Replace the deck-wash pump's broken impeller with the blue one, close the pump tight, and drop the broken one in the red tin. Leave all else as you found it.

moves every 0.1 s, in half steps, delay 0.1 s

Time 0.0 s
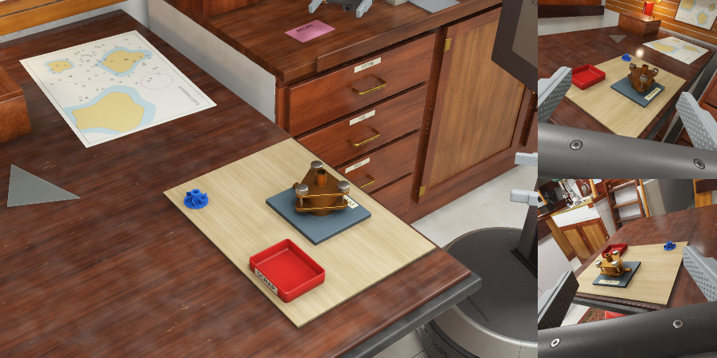C538 R541697664459507409410512542110e606675777 L609702511406511532532505595110e716739496

hold
B504500500
B515500502
B529500504
B541500505
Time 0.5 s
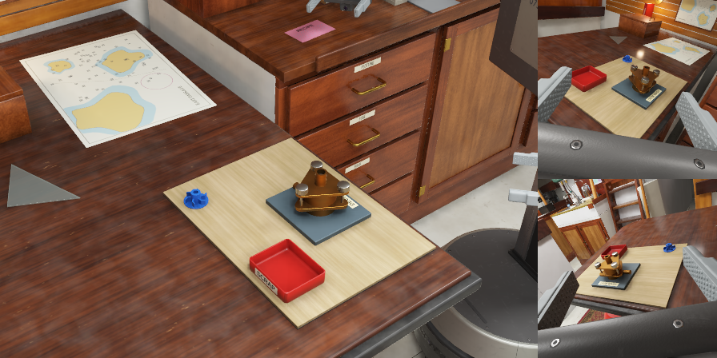C538 R538697662459507409410511542110e603675775 L606701510406510531532505595110e714739495

B551500507
B558500508
B562501508
B559501508
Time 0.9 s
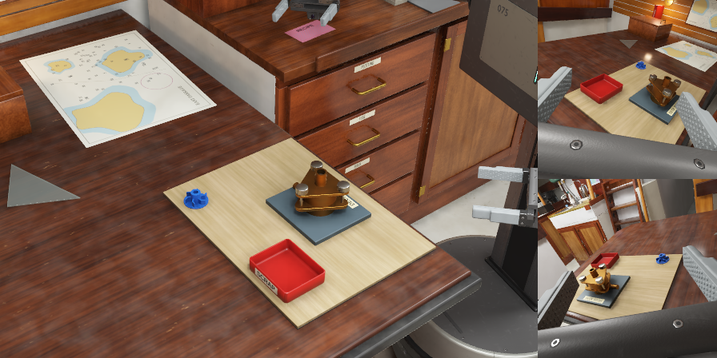C538 R516697650461507408409512540110e581675765 L587702499405511529530505595110e698739487

B555500506
B546500504
B535500504
B522500504
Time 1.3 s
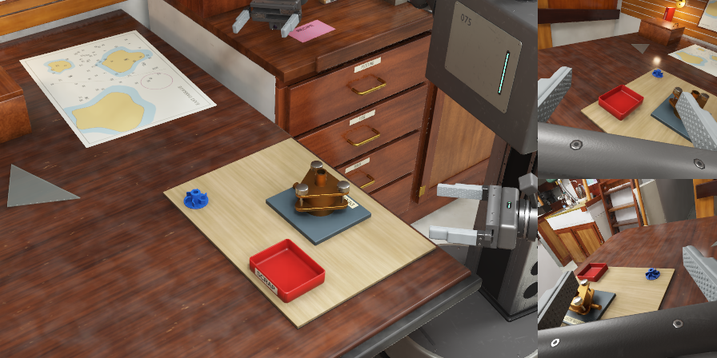C538 R495698637462507408408512538110e557675754 L569702488405511528528505596110e679739478

hold
hold
hold
hold
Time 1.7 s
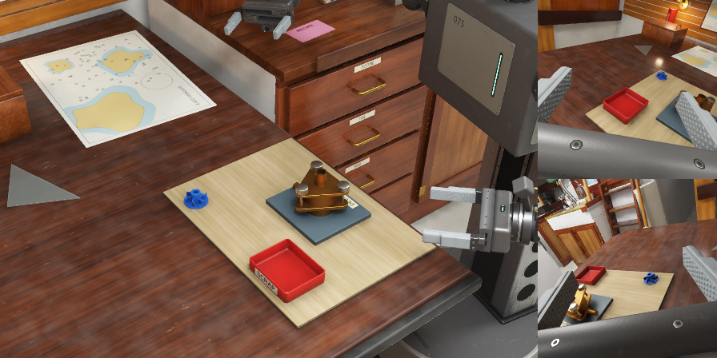C538 R493697636463507407408511538110e551675751 L567702486404510527528505596110e675739476

hold
hold
hold
R507502471495502485496
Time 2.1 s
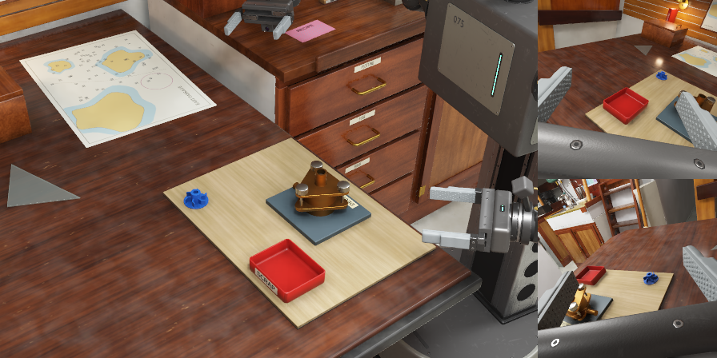C538 R492697635463507408408512538110e551675751 L567702486404511527528505596110e675739476

R510508439489506468490
R511512413482508454500
R516514399482510446493e423658422
R523514386480512436500e404626391
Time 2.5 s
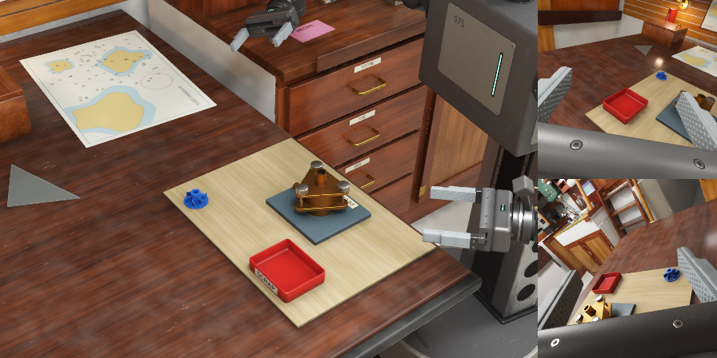C538 R494699622461508408417539539094e545696747 L567702486404511527528505596110e675739476

R528516380481514429491
R531520380484518423500
R529522388485520421492
R528522404486522423500
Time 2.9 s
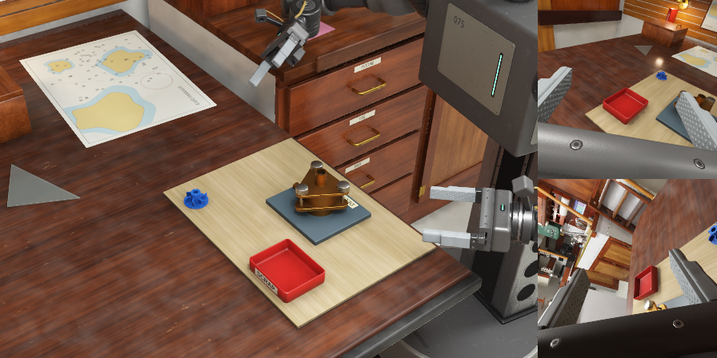C538 R500703596457518412453579539077e523715720 L567702486404511527528505596110e675739476

R526522421491524427500
R525520434494526432492
R526520442497528435500e448374379
R523520451500530438500e468352393
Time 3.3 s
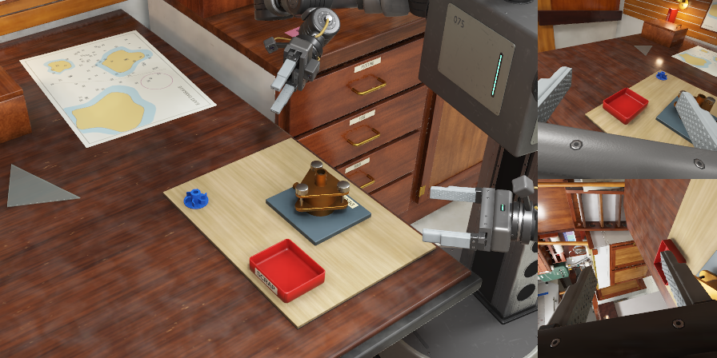C538 R506708579455535418507593536068e506703690 L567702486404511527528505596110e675739476

R522520461503532438493e488342406 Le500500500
R527524465504538433500e508334405
R530526467509546427493e525346404
R531522474512554427500e538364408
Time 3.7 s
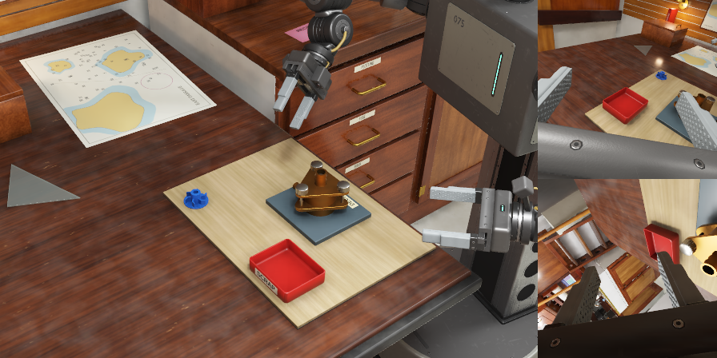C538 R511713570457557430557577528055e502671669 L567702486404511527528505596110e675739476

R535528483515560427493e541400416
R535526494521562432500e543422423
R537526501527564435494e542438430
R537524510530568441500e545444433
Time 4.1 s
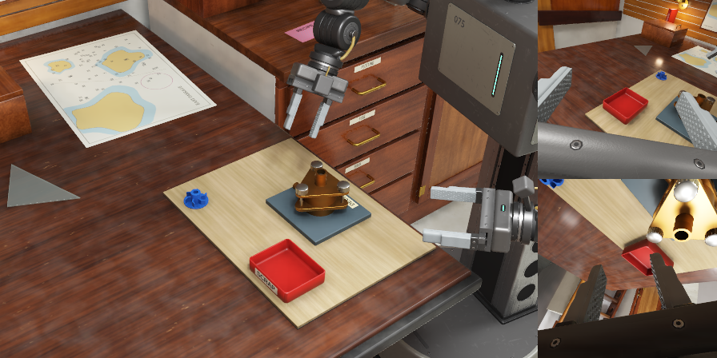C538 R518718567469585457594535500041e511647650 L567702486404511527528505596110e675739476

R539524517534568447495e538468434
R538526521537566453500e532484438
R532530521535558459500e522500447
R522538515523538472500e505518464
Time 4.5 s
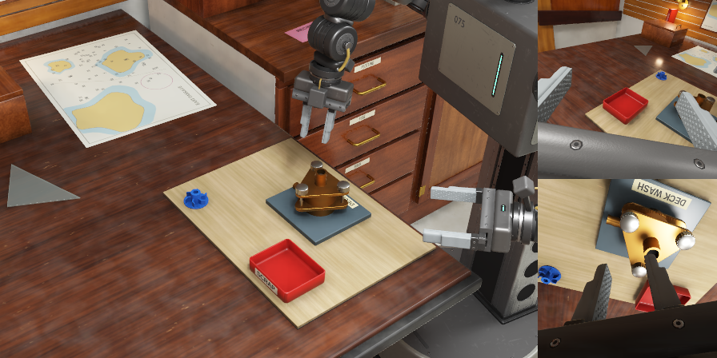C538 R526724570491599491590505457036e519639636 L567702486404511527528505596110e675739476

R512548508512518487500
R506534505504506496500
R500512503
R501500501500500500500
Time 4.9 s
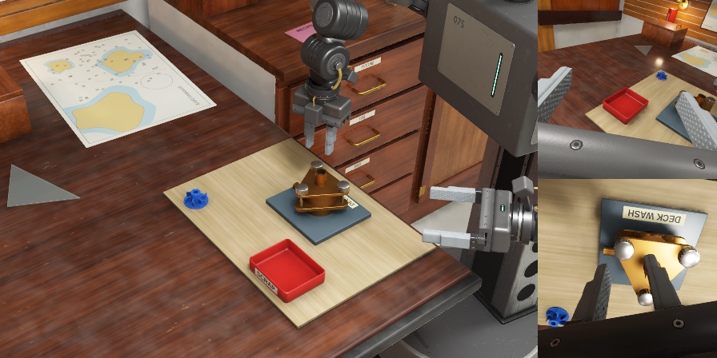C538 R529731572500600500584500445036e519644630 L567702486404511527528505596110e675739476

hold
R500502500
R497514503
R495530506
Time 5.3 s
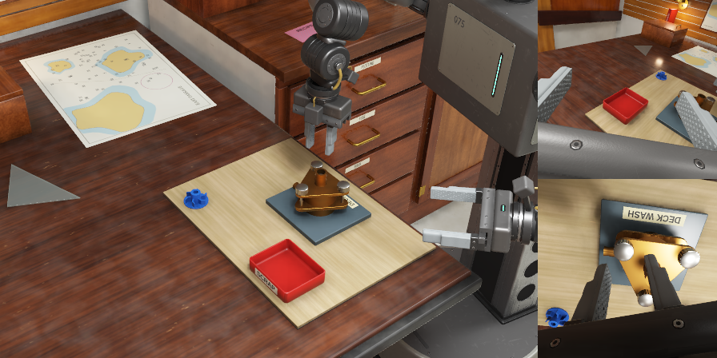C538 R529732572500600500584500445036e519644630 L567702486404511527528505596110e675739476

R496540507
R499542504
R499540501
R500534500
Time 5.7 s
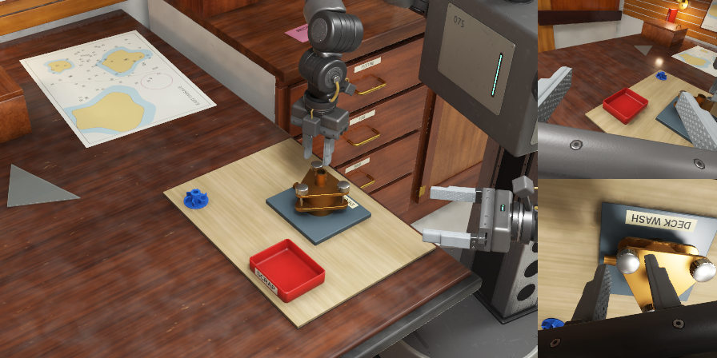C538 R528740573500600500584500445036e516650630 L567702486404511527528505596110e675739476

R500520500
hold
hold
R500500500500500500480
R500500500
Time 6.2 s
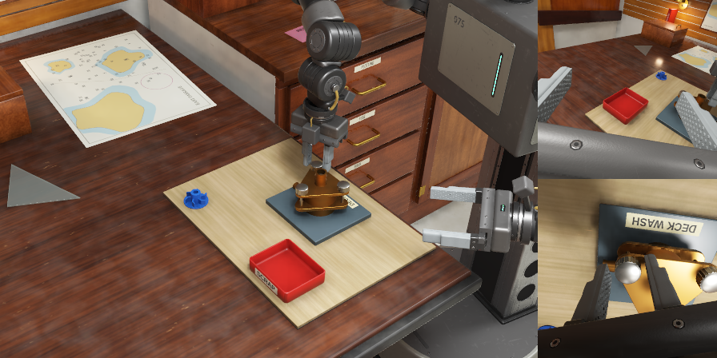C538 R528744573500600500584500445036e515653629 L567702486404511527528505596110e675739476

hold
hold
hold
hold
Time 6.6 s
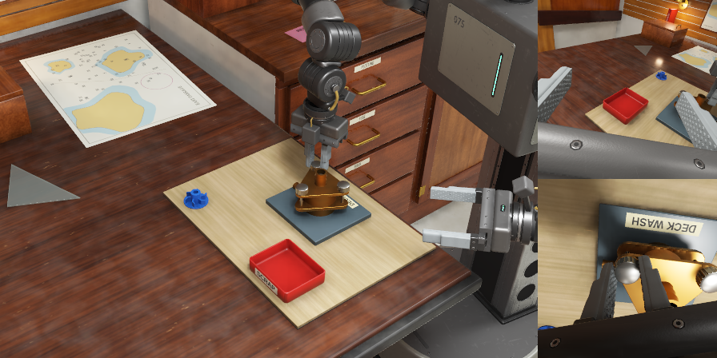C538 R528744573500600500584500445024e515653629 L567702486404511527528505596110e675739476

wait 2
R500498500500452500500e506486500
R500498500500404500500
R500498500500384500500e513472498
R500498500500384500500
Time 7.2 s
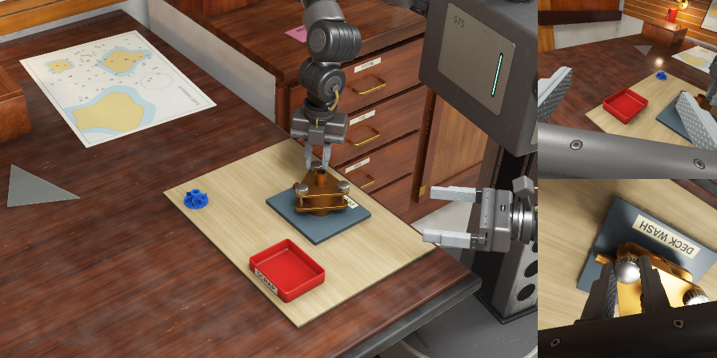C538 R528744573500600500599500488024e516651629 L567702486404511527528505596110e675739476

R501498501500384500500
R501498501500384500500
R501498501500384500500e514476496
R501498501499384499500
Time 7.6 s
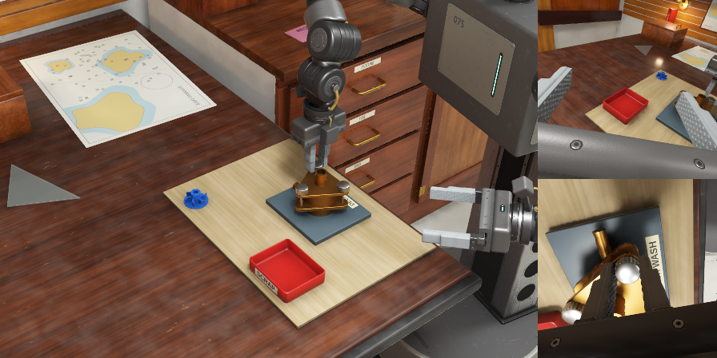C538 R528744573500600500573500568024e519646628 L566702486404511527528505596110e675739476

R501498501500384500500e515474495
R503498503499384501500
R503498503499382501500
R503498503500384500500e520478493
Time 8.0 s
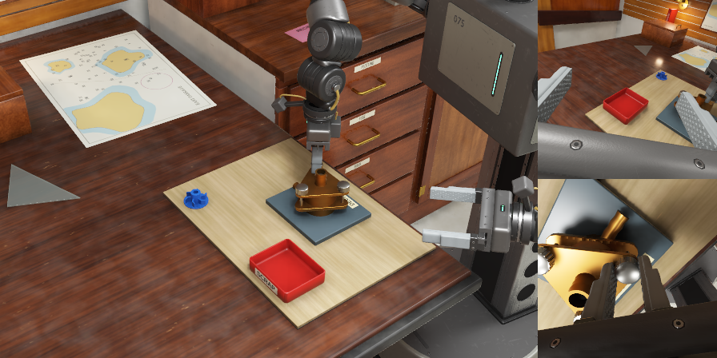C538 R528744573499600500496500600024e522641626 L567702486404511527528505596110e675739476

R503498503500384500500
R503498503500382500500
R502498504500384500500e504492498
R502498504500384500500
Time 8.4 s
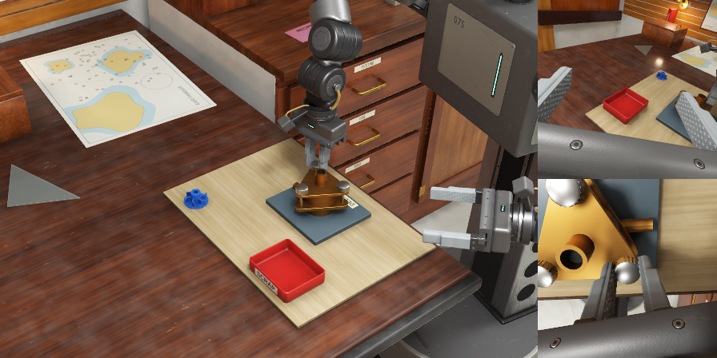C538 R528744573500600500421500561024e526637625 L567702486404511527528505596110e675739476

R502498504500384500500e500500500
R502498504500384500500
R502498504500382500500e497504503
R500498506501384501500
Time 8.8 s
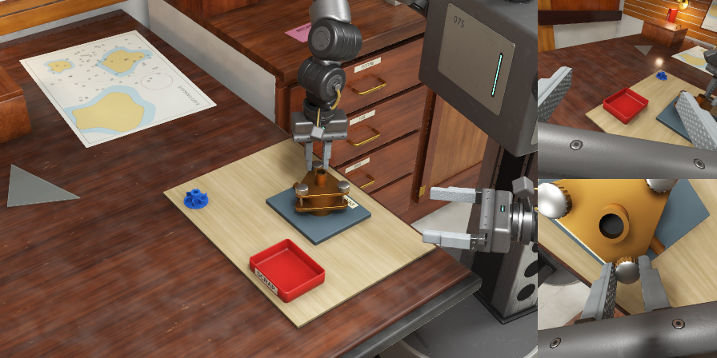C538 R528744572500600500402500478024e526637625 L567702486404511527528505596110e675739476

R500498506501386501500e500500500
R500498506500384500500
R499498504500384500500e497500503
R499498504499384501500
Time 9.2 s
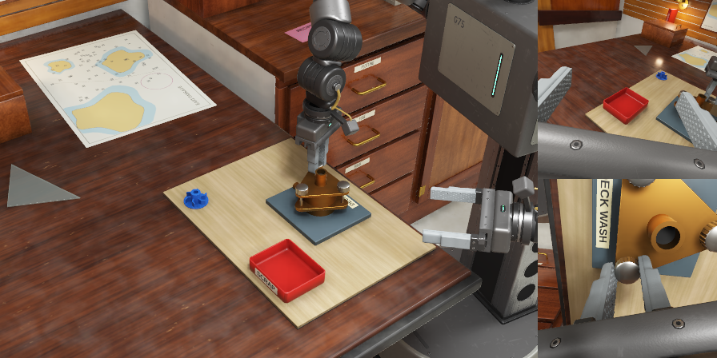C538 R528744573501600500453500412024e526637625 L567702486404511527528505596110e675739476

R499498504499384501500
R499498504499400501511
R500498503500482500500
R500498503500568500500
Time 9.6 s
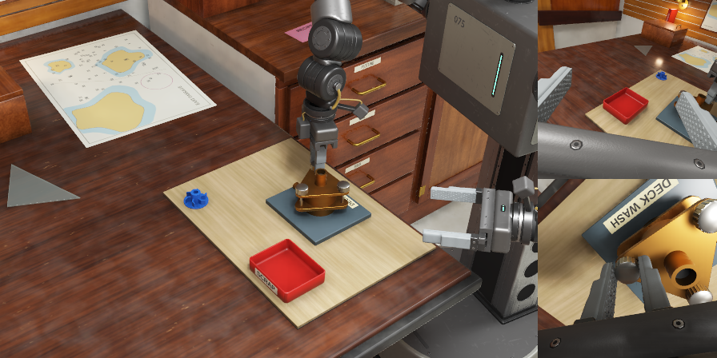C538 R528744573500600500524500403024e528635624 L567702486404511527528505596110e675739476

R499500501500612500500
R499502501500620500500
R499500499500620500500
R500500500501618501500
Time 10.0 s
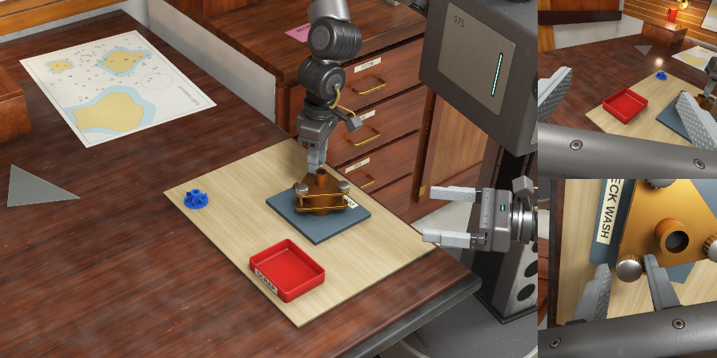C538 R528744573500600500447500415035e524639626 L567702486404511527528505596110e675739476

R500500500500618500500
R500500500500618500500e486518506
R499500501501618499500
R500500500500618500500
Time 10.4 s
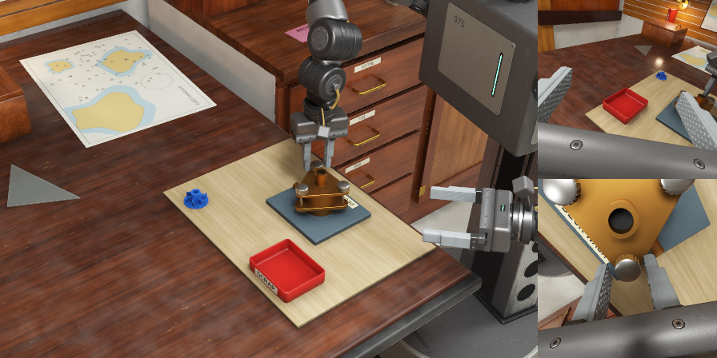C538 R528744573500600500401500486035e520644628 L567702486404511527528505596110e675739476

R501500501500620500500
R501500501500620500500e489518503
R500500500501620499500
R500500500500618500500
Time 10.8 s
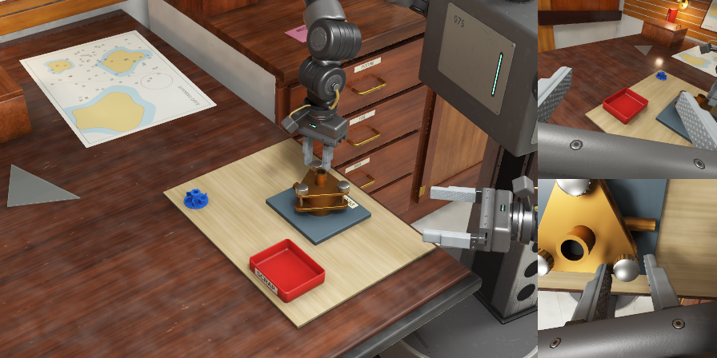C538 R528744573500600500427500569035e517648629 L567702486404511527528505596110e675739476

R500500500500618500500
R500500500500618500500e493518502
R499500501501618499500
R500500500501618499500e501498499
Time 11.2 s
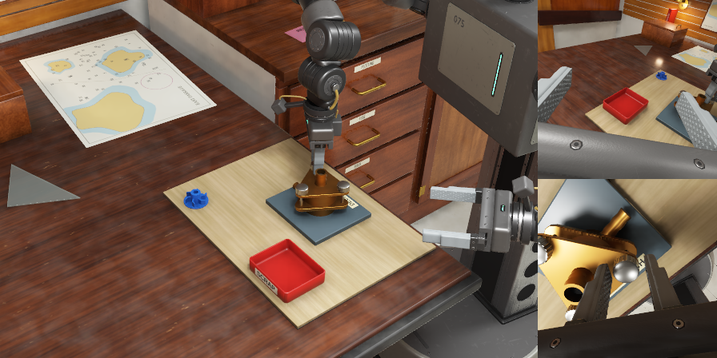C538 R528744573500600500507500600035e515653629 L567702486404511527528505596110e675739476

R500500500500618500500
R501500501501618501500e501496499
R499500501500618500500e503494500
R500500500500616500500
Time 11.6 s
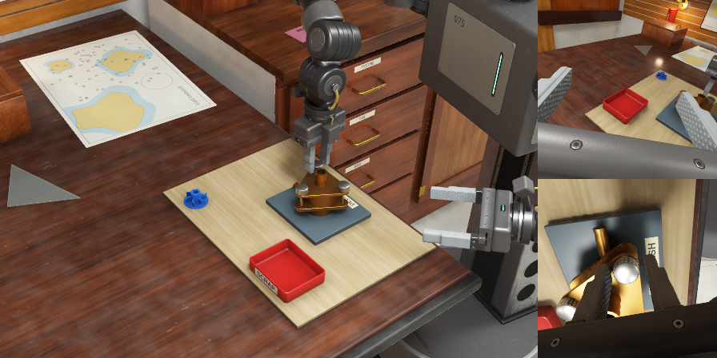C538 R528744573500600500582500558035e515653629 L567702486404511527528505596110e675739476

R500500500501620499500e500500500
R500500500501620499500e501496499
R500498500500620500500
R501500501500602500480
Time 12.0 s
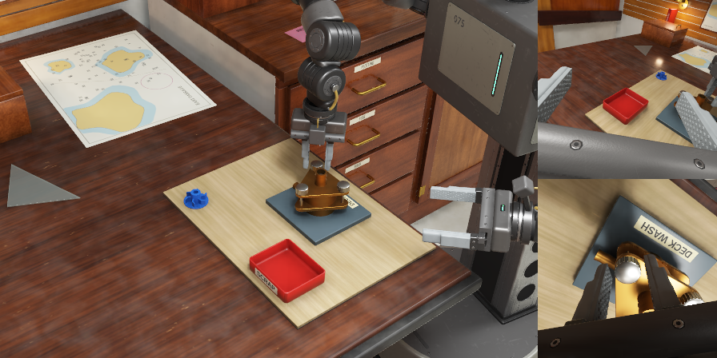C538 R528744573500600500596500473035e515653629 L567702486404511527528505596110e675739476

R499500501500518500500
R500500500500432500500e507484498
R500498500500390500500
R500498500500380500500
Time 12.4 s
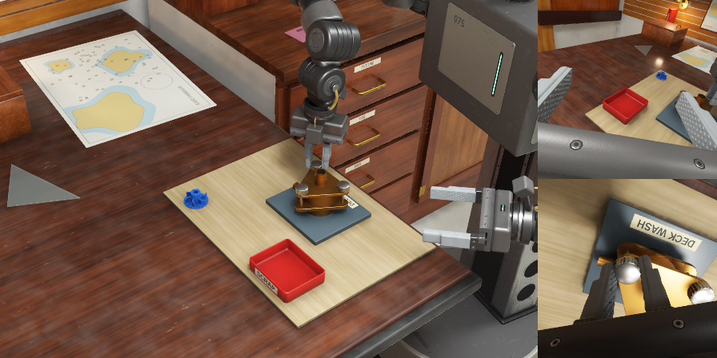C538 R528744573500600500597500477025e515654629 L567702486404511527528505596110e675739476

R500498500499380501500e511474499
R500498500499380501500
R503498500500382500500
R503498500500382500500e514476494
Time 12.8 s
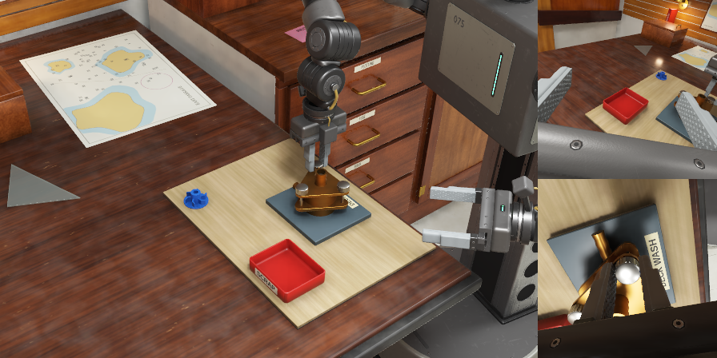C538 R528744573500600500579500561025e517649629 L567702486404511527528505596110e675739476

R503498500499380501500
R504498501499382501500
R503498503500380500500e515476495
R503498503500380500500
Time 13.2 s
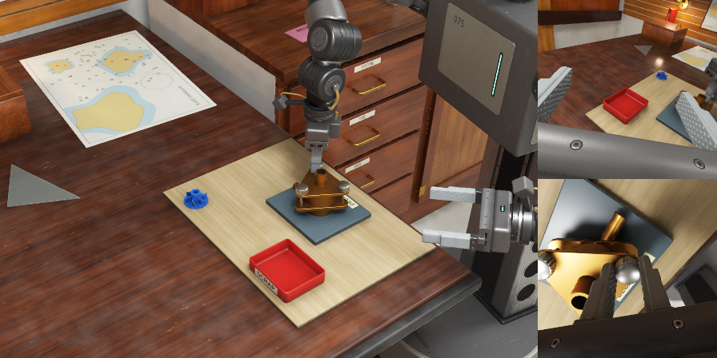C538 R527744573499600500503500600025e520645628 L567702486404511527528505596110e675739476

R503498503500380500500
R504498504500382500500e520476493
R504498504500382500500
R503498506501380499500
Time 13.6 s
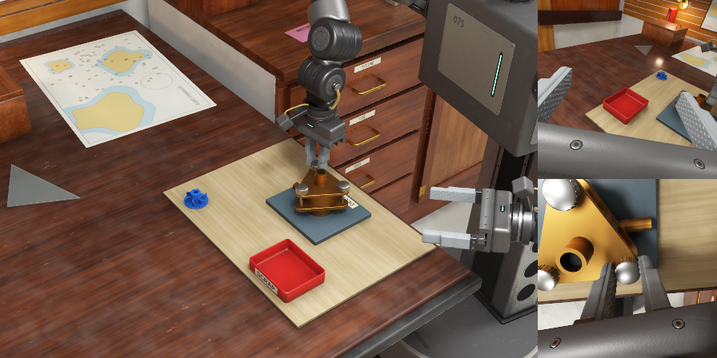C538 R528744572499600499424500565025e523640626 L567702486404511527528505596110e675739476

R503498506501382499500
R503498506500382500500e507492495
R500498506501382501500
R500498506501380501500e500500500
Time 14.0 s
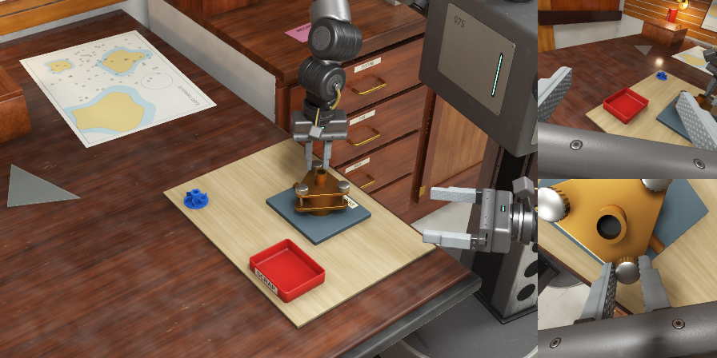C538 R528744572500600499402500482025e526637625 L567702486404511527528505596110e675739476

R500498506501382501500
R500498506500382500500e497502503
R499498504500382500500
R499498504500382500500e497502503
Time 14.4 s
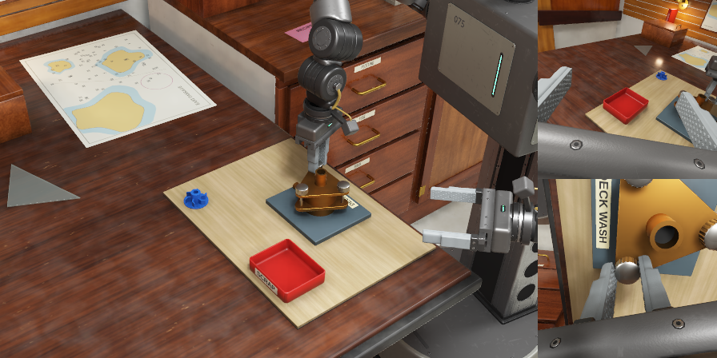C538 R528744573500600500451500413025e526637625 L567702486404511527528505596110e675739476

R499498504499380501500
R497498503499390501500
R497498503499430501500
hold
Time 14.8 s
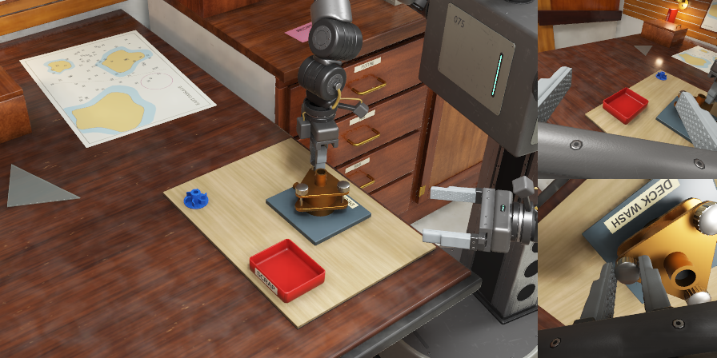C538 R528744573500600500531500405024e527636624 L567702486404511527528505596110e675739476

R499498501500496500500
hold
hold
R499498501500550500510
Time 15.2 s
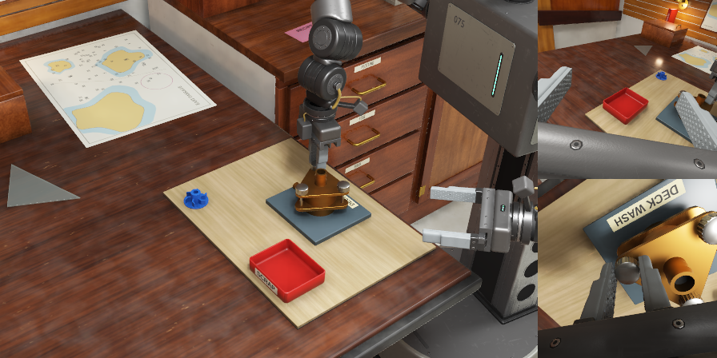C538 R528744573500600500536500407024e528635624 L567702486404511527528505596110e675739476

R499498501500600500500
R499498501500618500500
R497498503500618500500
R501500501501620499500
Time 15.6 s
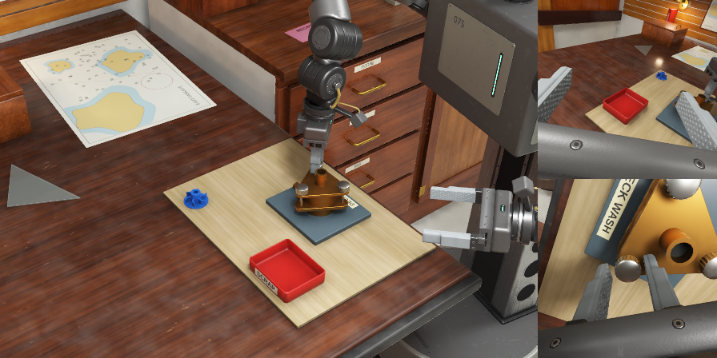C538 R528743573500600500468500405034e525638626 L567702486404511527528505596110e675739476

R500502500501620499500e486518504
R500502500500620500500
R500500500500616500500
R501500501500616500500
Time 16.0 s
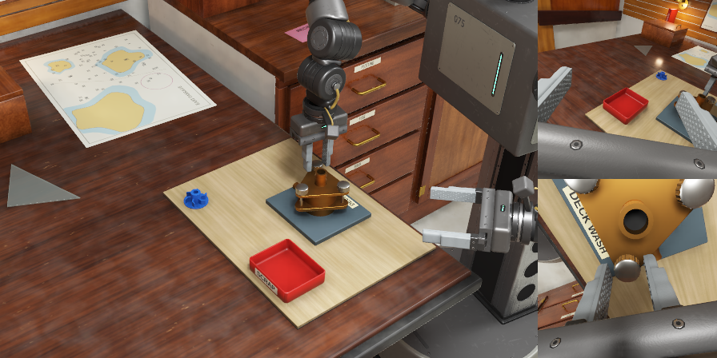C538 R528744573500600500406500465034e521642627 L567702486404511527528505596110e675739476

R500500500500620500500
R500500500500620500500e489520503
R500500500501618499500
R500500500501618499500
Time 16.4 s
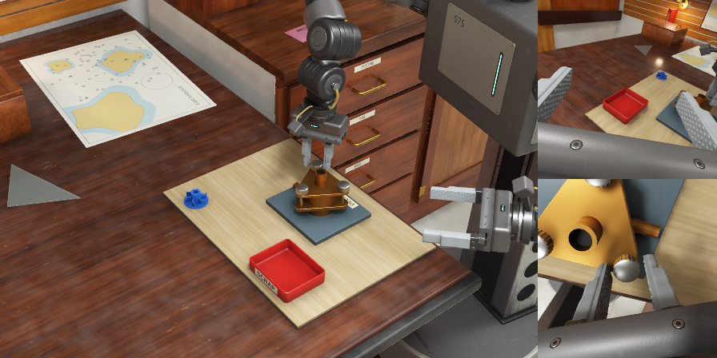C538 R528744573500600500414500551034e518648629 L567702486404511527528505596110e675739476

R500500500500618500500
R500500500500618500500e493516502
R501500501500618500500
R501500501501620499500e499506499
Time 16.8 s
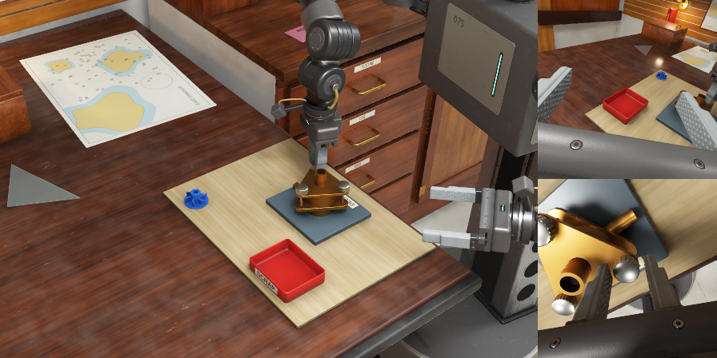C538 R528744573500600500484500599034e515652629 L567702486404511527528505596110e675739476

R500500500501620499500e501498499
R500498500500616500500
R500498500500618500500e503498497
R499500501501618499500
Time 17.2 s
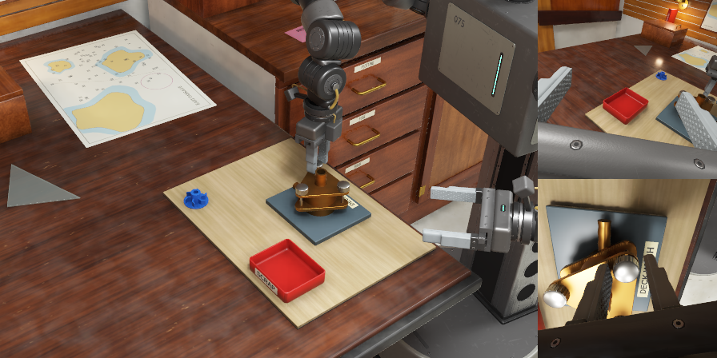C538 R528743573500600500567500575034e515654630 L567702486404511527528505596110e675739476

R500500500501618499500e503496497
R500500500500618500500e503492500
R500500500500620500500
R501500501500620500500e494514500
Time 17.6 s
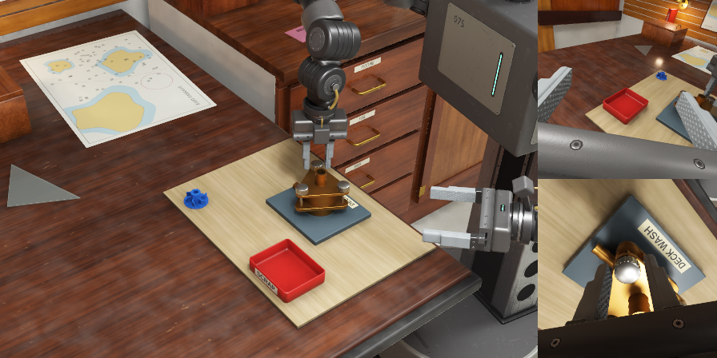C538 R528743573500600500600500495034e515653629 L567702486404511527528505596110e675739476

R499500501501602499481e504492498
R500500500500520500500
R500498500500432500500
R501498501500390500500e511478497
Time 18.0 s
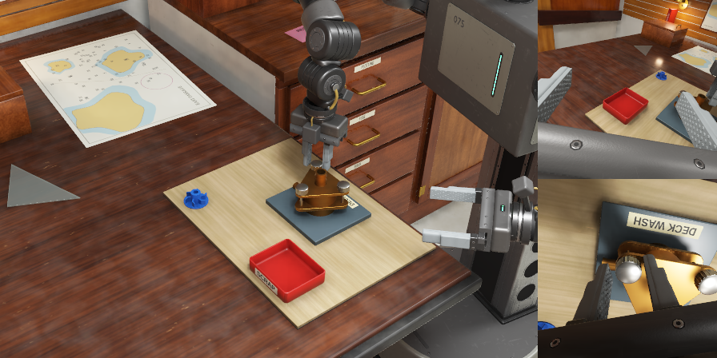C538 R528744573500600500591500458026e515652629 L567702486404511527528505596110e675739476

R500500500500382500500
R500500500500380500500
R501500501500382500500e513476495
R501500501499380501500
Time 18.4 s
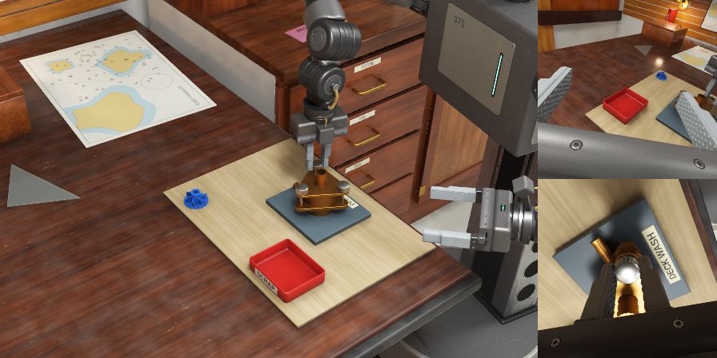C538 R528743573500600500590500543024e518648629 L567702486404511527528505596110e675739476

R501500501499382501500
R501500501500382500500e517476494
R501500501500380500500
R503500503500380500500
